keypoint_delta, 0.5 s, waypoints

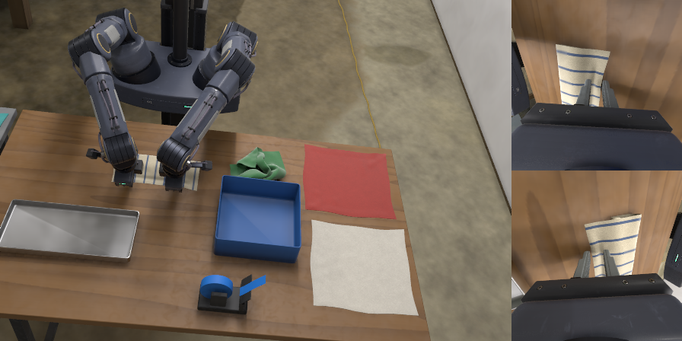R -222 1219 1079, 1 91 41, 2 -41 91, 24. L -84 1219 1075, 2 91 41, -3 41 -91, 20. Base. Camera 1248, 9 73 68, 99 -12 0

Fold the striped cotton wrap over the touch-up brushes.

R499485495499510434500520470 L500486495498511431500519474 B500500500
